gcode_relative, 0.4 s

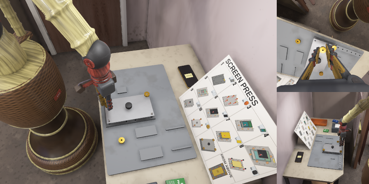R 509 -69 112, 0 2 -100, -74 67 1, 23. Base. Camera 716 -440 779, -12 56 -82, 97 24 2

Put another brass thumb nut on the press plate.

G91 G1 X9.0 Y-33.9 Z-9.6 A0.3 B0.1 C14.7 S13.4
